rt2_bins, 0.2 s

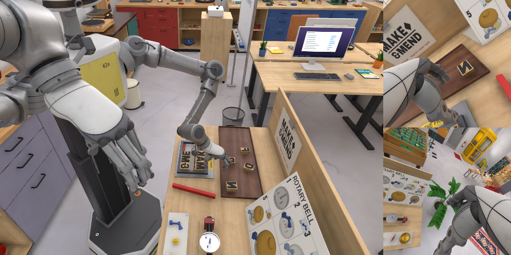R 597 -314 1484, 0 0 -100, 100 0 0, 104, tips 9 -10 133, 25 112 135, 7 113 135, -11 113 131. L 551 214 934, 0 0 -100, -86 -50 0, 72, tips 11 -7 134, 26 -95 135, 6 -95 135, -11 -43 72. Base. Camera 852 -476 1776, -42 66 -62, 84 54 0

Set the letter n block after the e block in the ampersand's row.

0 128 128 128 128 128 128 0 128 128 128 128 128 128 128 128 128 128 128 128 164 122 128 129 128 127 77 128 128 128 128 128 128 128 128 128 128 128 128 128 128 128
